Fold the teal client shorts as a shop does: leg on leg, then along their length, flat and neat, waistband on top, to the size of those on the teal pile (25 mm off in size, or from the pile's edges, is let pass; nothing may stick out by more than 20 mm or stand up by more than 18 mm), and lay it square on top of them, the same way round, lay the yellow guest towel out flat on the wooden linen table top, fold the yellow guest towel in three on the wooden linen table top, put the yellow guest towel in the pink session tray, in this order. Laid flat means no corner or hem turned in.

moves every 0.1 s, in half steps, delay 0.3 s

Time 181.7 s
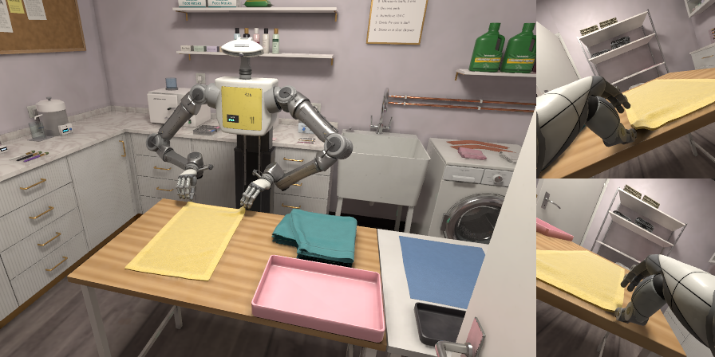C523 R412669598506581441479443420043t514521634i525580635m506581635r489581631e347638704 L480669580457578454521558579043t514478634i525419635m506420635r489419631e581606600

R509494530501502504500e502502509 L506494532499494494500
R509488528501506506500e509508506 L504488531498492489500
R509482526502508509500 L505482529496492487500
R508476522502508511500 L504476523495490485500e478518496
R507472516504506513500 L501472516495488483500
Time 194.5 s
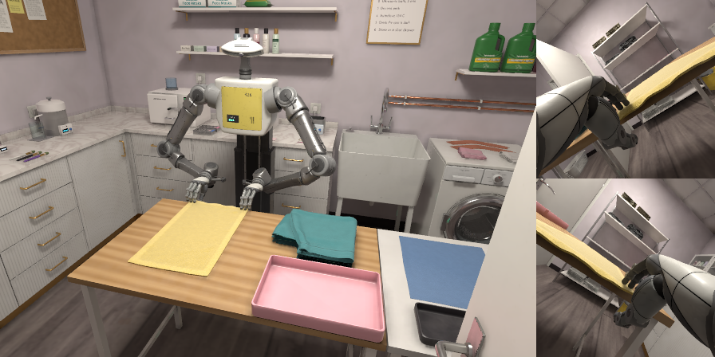C523 R418682608483574435481433428059t512513634i524589636m507588635r489589631e360648708 L478682593483574435518567572060t512487634i525411636m507411635r489411631e567633613

R500500500498500500500t501504500i500497499m500496500r500496500 L500498500498500500500t501496500i500504500m500504500r500504500
R500500502494500501500t501507500i500494499m500493500r500493500 L500498500496500501500t501493500i500507500m500507500r500507500
R500500502493500503500t502510500i501490499m500490500r500490500 L500498500493500503500t502490500i500510500m500510500r500510500
R500500500493500503500t502511500i500488500m500488500r500489500 L498500498491500502500t502489500i500512500m500512500r500511500
R501500496492500501500t502510500i500488500m500488500r500489500 L498500498491500502500t502490501i500513500m500512500r500511500
R499500496492500501500t501509501i500498500m500501500r500495500 L498500498494500501500t501491500i500513499m500501499r500505500
R499502496493500503500t500502500i500495499m500497499r500497500 L498500498494502501500t500498500i499506499m500504499r500503500e504508511
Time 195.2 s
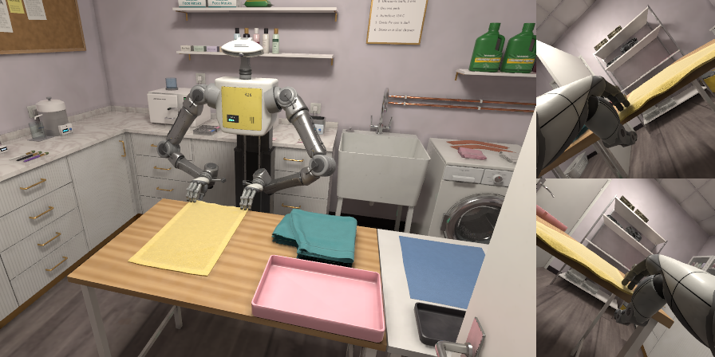C523 R417682608482572433482430430049t513519634i525585635m507584635r489583632e360648708 L478681592483572433518569570049t513481634i525416636m507415636r489418631e567634613

R499502496493500503500t501514496i499487497m500492498r500497500 L499500496494502501500t501484495i498515496m499510497r500504500e507510516
R499498496494500501500t500499500i500494500m500494500r500496500 L499500496493500503500t500499500i499504499m500505500e504510513
R499498496494498501500t500501501i500501500m500495500 L499500496491500502500t500499501i500501500m500505500
R500500498493500503500i500503500m500495500 L498500498492500501500m500504500
R499500496491500502500m500495500 L499500496494500501500m500505500
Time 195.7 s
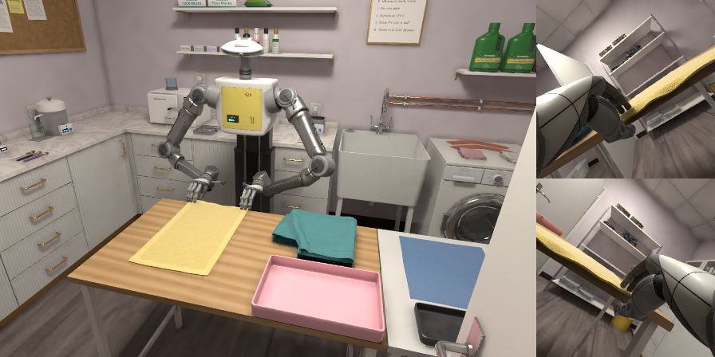C523 R417681606481566427483425436025t516535633i525576635m507576635r489572632e360649707 L478680590481566427517575564023t516464632i525426635m506425635r489429631e567636615

R499498496491500502500i500501500m500495500 L499498496493500503500m500505500
R499498496491500502500t501514496i499491499m500496499 L499496496491500502500t501486496i499509498m500503499r500501500e500506510
R500496498t500500499i500499500m500498500 L499496496t500500499i500503500m500501500r500499500
R500496498t500498500i500497500m500498500 L498496498t500502500i500504500m500502500e508506514
R500496498i500497501 L500496498t500497499i500502499m500502500r500502500e508506512
